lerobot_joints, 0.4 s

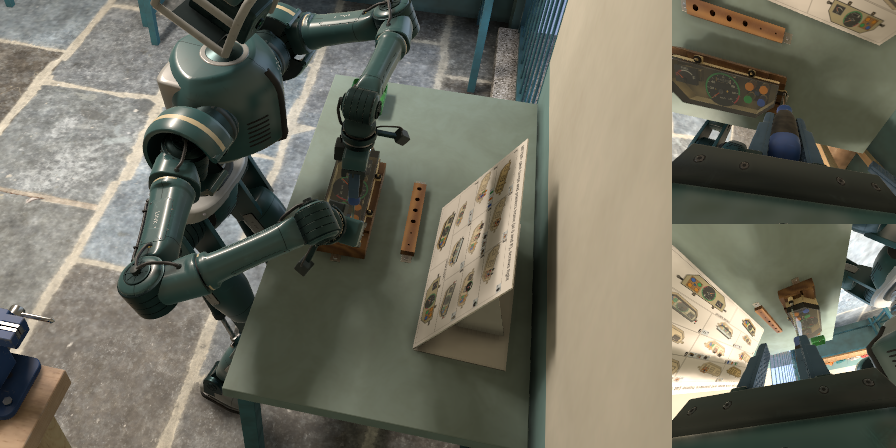R joints 78 75 -59 112 -53 82 -49, 384 -229 251, 0 67 -74, -100 1 1, 42. L joints 114 0 -92 89 -66 88 -81, 359 -92 230, -1 0 -100, 18 -98 0, 29. Torso joints 380. Base. Camera 668 -1095 1256, -22 64 -74, 93 35 3
{"right_j1.pos": 78.3, "right_j2.pos": 75.1, "right_j3.pos": -59.2, "right_j4.pos": 112.5, "right_j5.pos": -52.8, "right_j6.pos": 82.0, "right_j7.pos": -48.7, "right_grip.pos": 39, "left_j1.pos": 113.7, "left_j2.pos": 0.0, "left_j3.pos": -92.3, "left_j4.pos": 89.3, "left_j5.pos": -65.9, "left_j6.pos": 87.9, "left_j7.pos": -80.9, "left_grip.pos": 26, "t1.pos": 380.3, "forward.pos": 0.0, "left.pos": 0.0, "turn_left.pos": 0.0}

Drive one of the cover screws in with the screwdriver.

{"right_j1.pos": 78.2, "right_j2.pos": 75.1, "right_j3.pos": -59.2, "right_j4.pos": 112.5, "right_j5.pos": -52.8, "right_j6.pos": 81.9, "right_j7.pos": -48.8, "right_grip.pos": 39, "left_j1.pos": 119.7, "left_j2.pos": -0.5, "left_j3.pos": -98.3, "left_j4.pos": 90.0, "left_j5.pos": -59.9, "left_j6.pos": 82.3, "left_j7.pos": -30.2, "left_grip.pos": 0, "t1.pos": 380.3, "forward.pos": 0.0, "left.pos": -0.2, "turn_left.pos": 0.0}
